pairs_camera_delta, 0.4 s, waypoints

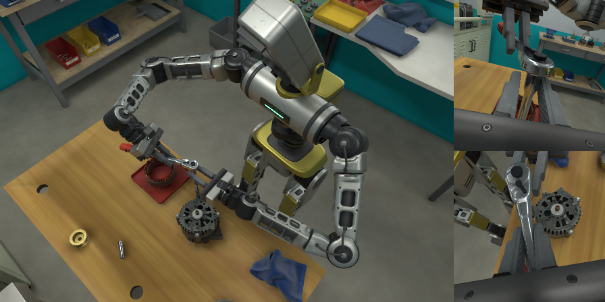R -183 29 1026, 65 59 48, -30 77 -56, 13. L -105 65 1027, -79 -50 35, 61 -65 45, 23. Base. Camera 1176, 0 -58 -82

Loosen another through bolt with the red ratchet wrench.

R: position x=+1 y=+1 z=+2 rotation rx=+0.2 ry=-0.5 rz=-0.5 grip=-13 | L: position x=-1 y=+2 z=+1 rotation rx=+0.1 ry=-0.2 rz=-0.1 grip=-1 | base forward=+0 left=+0 turn_left=+0.0
